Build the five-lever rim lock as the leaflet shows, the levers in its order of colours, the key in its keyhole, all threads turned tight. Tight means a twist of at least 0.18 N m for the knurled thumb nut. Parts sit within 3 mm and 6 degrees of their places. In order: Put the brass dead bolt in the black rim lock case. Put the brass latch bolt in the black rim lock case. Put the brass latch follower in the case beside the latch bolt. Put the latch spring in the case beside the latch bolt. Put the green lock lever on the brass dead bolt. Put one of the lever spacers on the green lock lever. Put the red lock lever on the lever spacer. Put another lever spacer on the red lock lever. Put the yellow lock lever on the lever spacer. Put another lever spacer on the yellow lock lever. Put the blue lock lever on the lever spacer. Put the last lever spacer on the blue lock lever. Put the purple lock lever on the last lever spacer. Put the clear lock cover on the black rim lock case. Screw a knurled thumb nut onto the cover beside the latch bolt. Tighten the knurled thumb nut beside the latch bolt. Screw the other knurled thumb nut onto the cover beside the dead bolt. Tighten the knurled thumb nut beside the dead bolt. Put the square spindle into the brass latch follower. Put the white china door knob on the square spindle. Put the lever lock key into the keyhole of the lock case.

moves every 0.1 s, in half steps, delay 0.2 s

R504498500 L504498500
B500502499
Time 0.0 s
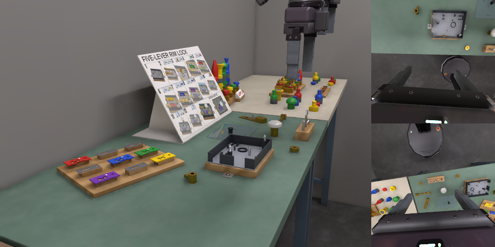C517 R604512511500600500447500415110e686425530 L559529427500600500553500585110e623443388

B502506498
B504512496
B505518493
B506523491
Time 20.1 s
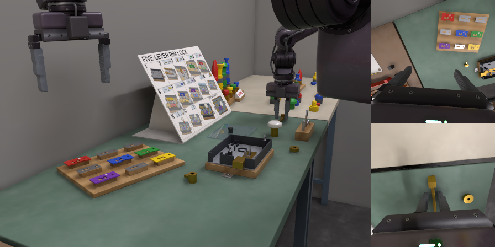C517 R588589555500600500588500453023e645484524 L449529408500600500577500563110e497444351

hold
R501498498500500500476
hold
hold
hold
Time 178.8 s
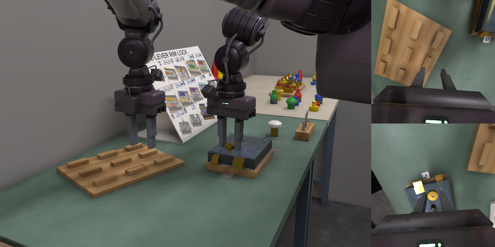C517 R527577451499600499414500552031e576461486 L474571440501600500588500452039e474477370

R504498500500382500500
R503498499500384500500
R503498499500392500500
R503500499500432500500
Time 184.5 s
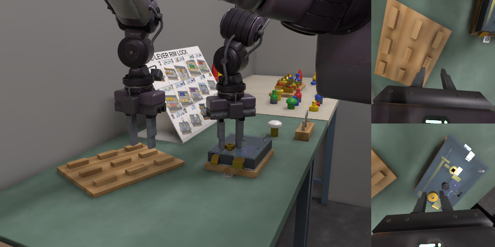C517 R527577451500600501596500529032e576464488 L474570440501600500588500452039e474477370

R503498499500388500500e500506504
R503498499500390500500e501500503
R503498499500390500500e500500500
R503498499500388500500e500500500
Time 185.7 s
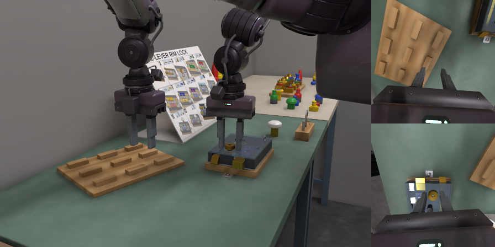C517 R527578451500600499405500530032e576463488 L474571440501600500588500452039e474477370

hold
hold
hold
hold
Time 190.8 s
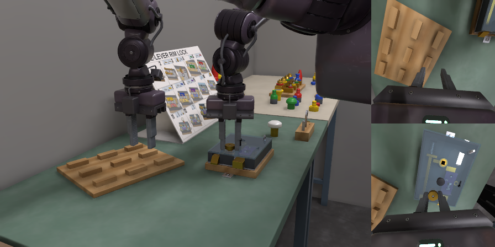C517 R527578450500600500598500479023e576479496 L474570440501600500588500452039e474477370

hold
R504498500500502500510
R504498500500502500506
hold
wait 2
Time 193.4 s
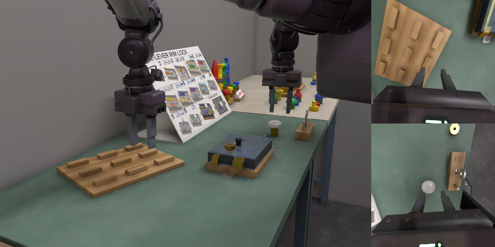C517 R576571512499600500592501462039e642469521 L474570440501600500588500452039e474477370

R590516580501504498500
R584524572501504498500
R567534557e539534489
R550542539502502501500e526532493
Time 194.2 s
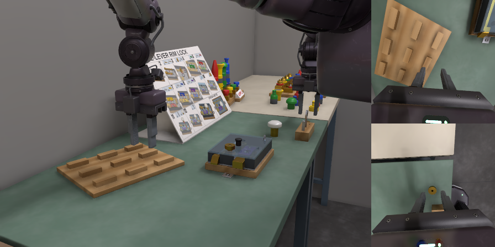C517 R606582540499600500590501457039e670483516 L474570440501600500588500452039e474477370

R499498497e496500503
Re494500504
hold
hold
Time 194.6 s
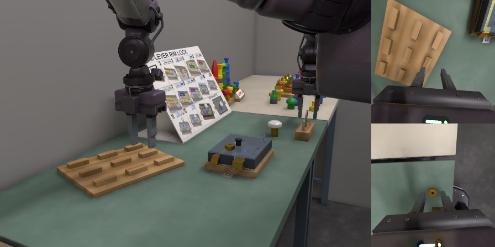C517 R606584540499600500590501457039e670485516 L474570440501600500588500452039e474477370

hold
hold
R500498496
R498498495
hold
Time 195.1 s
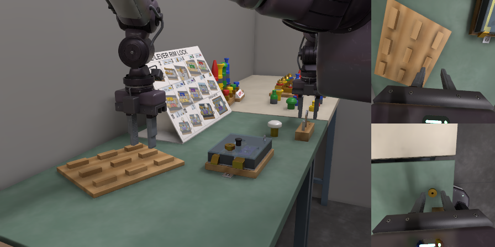C517 R606584540499600500590501457039e670485516 L474570440501600500588500452039e474477370

hold
hold
R500510500499498497500
R498522499
R498526499e485516508
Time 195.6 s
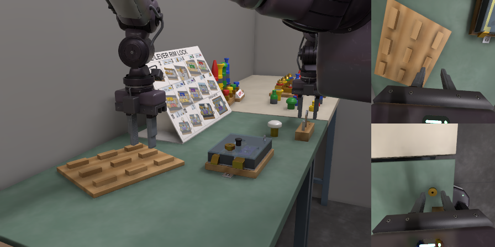C517 R606584540499600500590501457039e670485516 L474570440501600500588500452039e474477370

R501522498e495518504
hold
hold
hold
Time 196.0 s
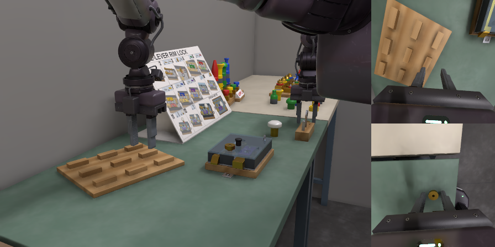C517 R605590540501600500591499458039e668488517 L474570440501600500588499452039e474477370

R501500498500500500461
hold
hold
hold
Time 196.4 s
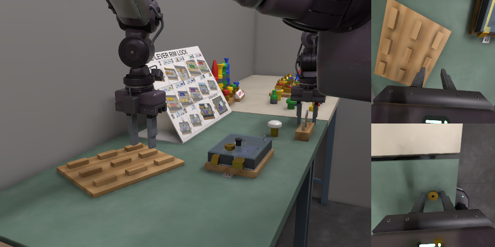C517 R606590540501600500591499458039e668488517 L474570440501600500588500452039e474477370

hold
hold
hold
hold
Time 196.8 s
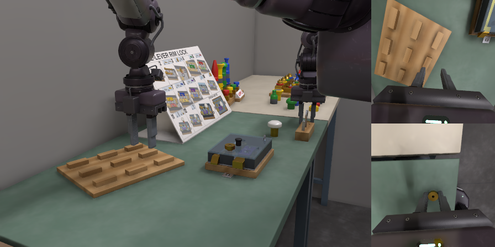C517 R606590540501600500591499458025e668488517 L474570440501600500588500452039e474477370

R499480497500496500500
R498462495500492500500
R489450481500480500500
R477444466500466500500
R466448451500454500500
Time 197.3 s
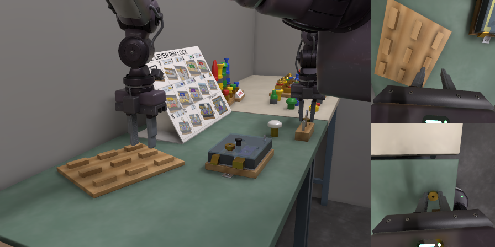C517 R605586540501600500592499460025e669487517 L474570440501600500588500452039e474477370

R459458443500448500500
R458468442500444500500
R458474442500442500500e464478513
R459478443500442500500e455474513
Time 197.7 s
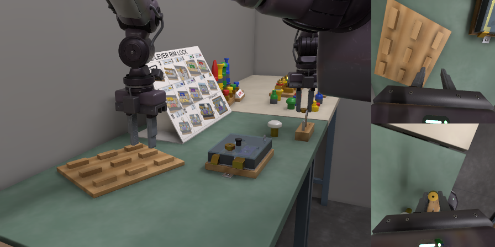C517 R598575530500600500600500492025e667484517 L474570440501600500588500452039e474477370

R461480444500440500500
R461484444500438500500
R463486445498438499500
R463488445498440499500
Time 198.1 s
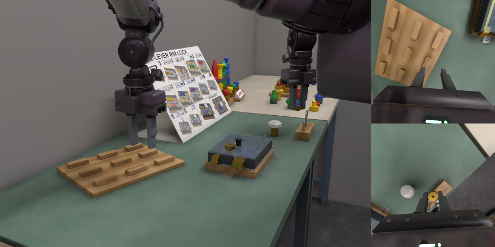C517 R589570518500600501593499537025e659479520 L474570440501600500588500452039e474477370

R462490447499440502500e444472505
R462490447499438502500e439462500
R462490447500438500500e439466500
R463494445500438500500
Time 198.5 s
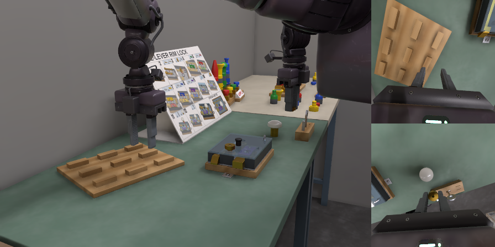C517 R580568506500600501566499576025e647475522 L474570440501600500588500452039e474477370

R461494444499440502500
R461496444499440502500
R460498441500440500500
R459498441500442500500
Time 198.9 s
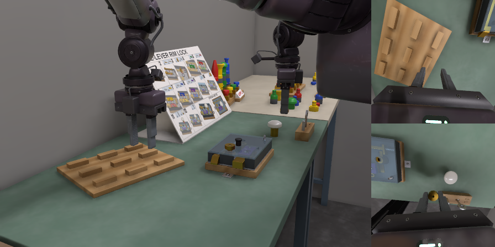C517 R571567494500600501523499597025e634469522 L474571440501600500588500452039e474477370

R457500440500444500500e424488481
R456504437499448502500e422490476
R456508437499452502500
R463516445500460500500
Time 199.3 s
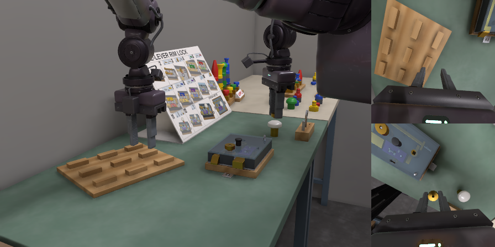C517 R562567481500600501478499598025e617467519 L474571440501600500588500452039e474477370

R474522459500472500500
R487524478499484502500
R497522492499494502500
R503514499
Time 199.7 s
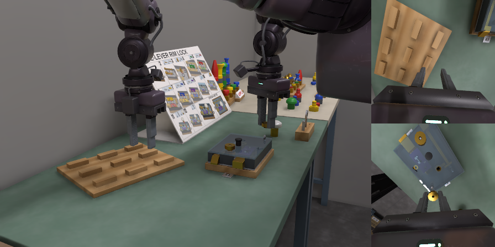C517 R553570469500600501450499586025e602467513 L474571440501600500588500452039e474477370

hold
R503498499500500500500
R503498499
hold
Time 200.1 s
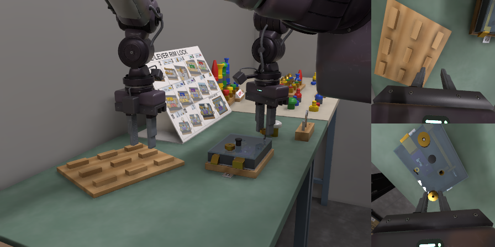C517 R552574469499600500447500585025e600469513 L474570440501600500588500452039e474477370

R504504502
R504508502
R504510500
R504510500
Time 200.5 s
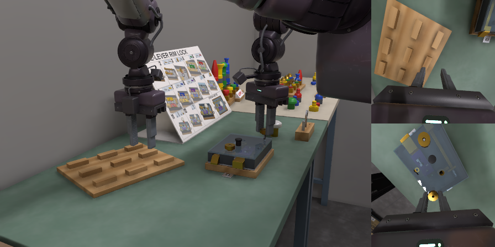C517 R552574469500600500447500585025e600470513 L474571440501600500588500452039e474477370

R503510499
R503506499
hold
R503498499
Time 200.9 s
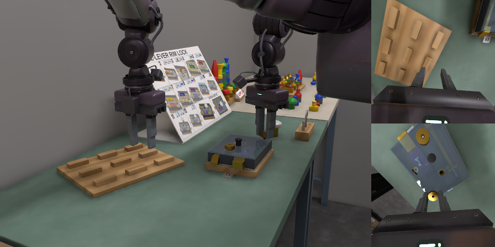C517 R552576469500600500447500585025e599471513 L474571440501600500588500452039e474477370

hold
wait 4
R504498497500546500500
R504498497502590501500
R504498497500606500500
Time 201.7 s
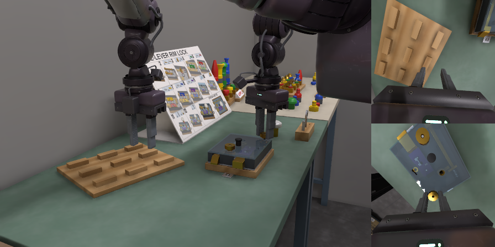C517 R552576469500600500451500587025e599471513 L474571440501600500588500452039e474477370

R504498497500608500500
R504500497502606501500e503522508
R504500497500606500500e496504498
R504500497500608500500e498496499
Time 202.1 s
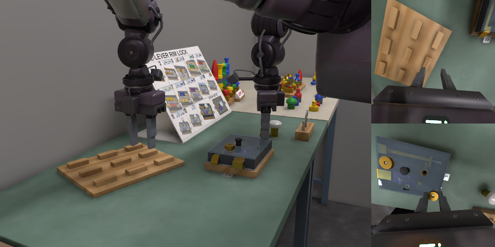C517 R552577469500600501529499596025e600477515 L474571440501600500588500452039e474477370

R504500497500608500500
R504500497500606500500e498498499
R504500497500606500500e496492495
R504500497500608500500e498504499
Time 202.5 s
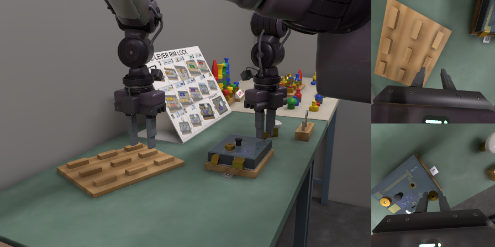C517 R552577469501600501590499545025e600478515 L474571440501600500588500452039e474477370

R504500497500608500500e500500500
R502500496500606500500
R502500496500606500500e504512506
R502500496499608502500e502498501
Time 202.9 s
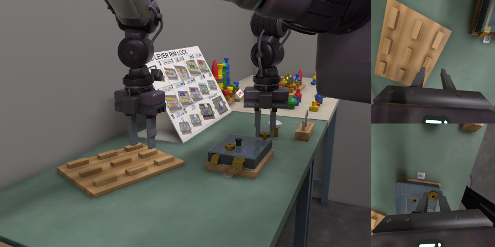C517 R552577469501600500594499465025e600477515 L474571440501600500588500452039e474477370

R502500496499608502500
R502500496499606502500e506510505
R502500496499606502500e504498502
R502500496500608500500e500498500
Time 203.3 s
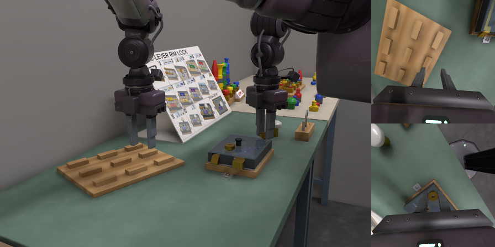C517 R552577469501600500539499408025e601478516 L474571440501600500588500452039e474477370

R502500496500600500510
R502500496499562502507
hold
R504500497500502500500
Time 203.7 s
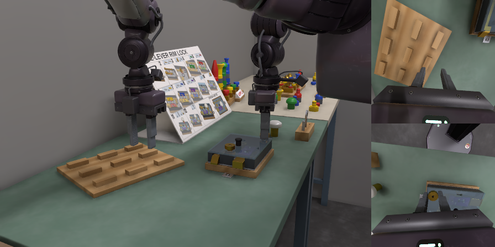C517 R552577469500600500466500406025e601479516 L474571440501600500588500452039e474477370

R503498499500492500500
R502498501500450500500
R504498502500406500500e495478493
R503500499500388500500
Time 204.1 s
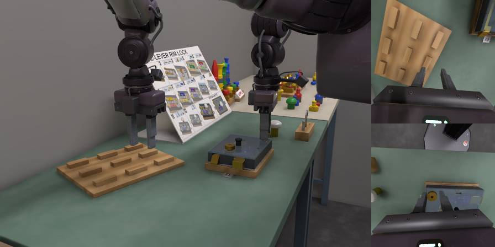C517 R552577468500600499469499405032e601480516 L474570440501600500588500452039e474477370

R503500499500384500500e490470488
R503498499500384500500
R502498501500384500500
R504500502500384500500e493474487
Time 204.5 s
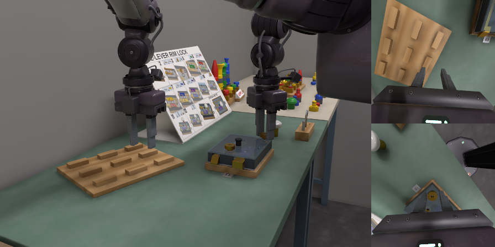C517 R552577468501600499551499414032e600474514 L474570440501600500588500452039e474477370

R504498500500384500500
R503498499500382500500
R503498499500382500500e489470481
R503498499500384500500
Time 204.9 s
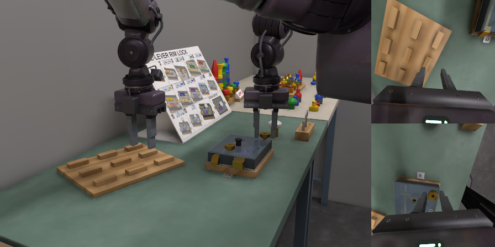C517 R552577469501600500599499485032e598468511 L474571440501600500588500452039e474477370

R503500499500384500500e493470483
R502500501500384500500
R502498501500384500500e493470478
R503498499498384499500
